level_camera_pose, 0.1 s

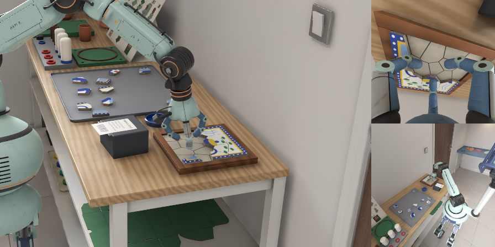R 38 766 1527, 16 98 11, -14 -9 99, 47, tips 0 -32 133, 27 16 133, -27 15 132. Base. Camera 813, 2 42 91, 100 -4 0
R509691632516598511486491599047t500500500i500500500m500500500 B500500500

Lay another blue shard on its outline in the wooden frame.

R502691646511599511480491598047i500499499
